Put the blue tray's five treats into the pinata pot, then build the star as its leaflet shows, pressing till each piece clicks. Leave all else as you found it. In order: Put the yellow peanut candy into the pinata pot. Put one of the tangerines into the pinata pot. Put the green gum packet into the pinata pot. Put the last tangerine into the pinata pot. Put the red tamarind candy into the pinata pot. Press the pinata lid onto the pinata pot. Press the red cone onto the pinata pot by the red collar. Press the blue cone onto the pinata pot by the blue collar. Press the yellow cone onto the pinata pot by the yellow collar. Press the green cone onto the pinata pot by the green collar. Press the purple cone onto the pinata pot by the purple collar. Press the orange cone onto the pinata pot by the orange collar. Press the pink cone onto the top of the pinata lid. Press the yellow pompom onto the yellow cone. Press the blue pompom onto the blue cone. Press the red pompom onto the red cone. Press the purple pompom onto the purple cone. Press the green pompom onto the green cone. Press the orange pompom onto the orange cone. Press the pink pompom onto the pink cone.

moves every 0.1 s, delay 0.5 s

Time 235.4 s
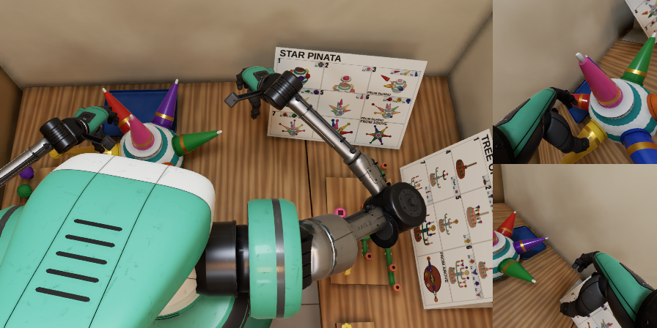C567 R498747394485599497470498595072t515503625i524590625m506590625r490540566l478539559e574724317 L407773383500600500477500403070t515496624i524411626m506410625r490460566l478461559e341723298

R451517490498507515500
R452517490498507514500
R454517491497506514500e471523492
R459516492497505513500e474519492
R466513493498505510500
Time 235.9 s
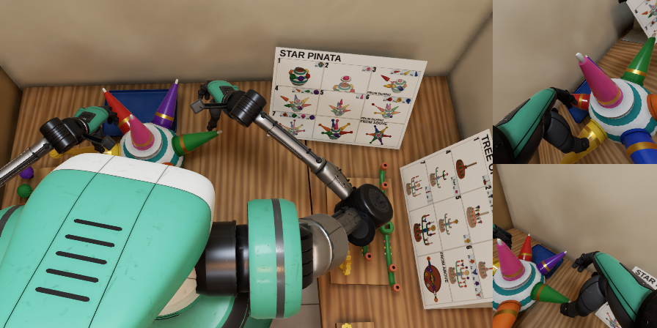C567 R472754389461592495481498598074t515503625i524591625m506591625r490540566l478539559e561738320 L407773383500600500477500403070t515496624i524411626m506410625r490460566l478461559e341723298

R476509495499504507500
R484506496500502505500
R492503498500501503500
hold
hold
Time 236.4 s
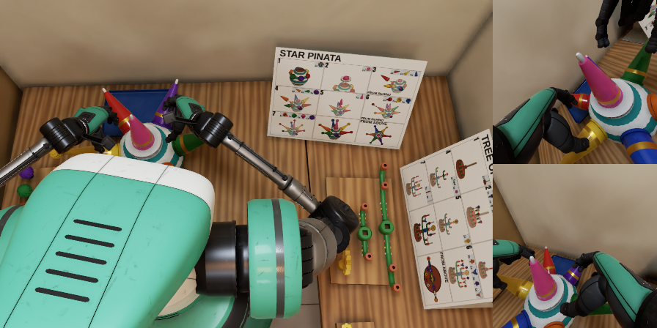C567 R447762385439579496492500600074t515503625i524591625m506591625r490540566l478539559e546750317 L407773383500600500477500403070t515496624i524411626m506410625r490460566l478461559e341723298

hold
hold
hold
hold
hold
